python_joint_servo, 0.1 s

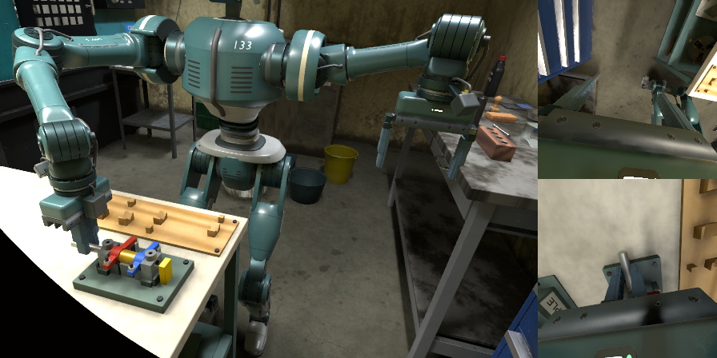R joints 94 18 -111 73 -80 73 -37, 539 -92 62, 0 -1 -100, -100 0 0, 13. L joints 4 104 6 104 106 -96 15, 356 467 252, 0 0 -100, 0 -100 0, 110. Torso joints 387. Base. Camera 936 335 488, -86 -19 -47, -26 96 7
right.servo_j([1.647, 0.313, -1.942, 1.281, -1.405, 1.265, -0.643])
right.gripper.move(0.013)
left.servo_j([0.067, 1.820, 0.110, 1.821, 1.857, -1.677, 0.270])
left.gripper.move(0.110)
torso.move(0.387)
base.move(0.000, 0.000, 0.000)

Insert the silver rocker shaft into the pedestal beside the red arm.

right.servo_j([1.639, 0.275, -1.931, 1.255, -1.398, 1.262, -0.633])
right.gripper.move(0.000)
left.servo_j([0.066, 1.819, 0.109, 1.818, 1.856, -1.677, 0.268])
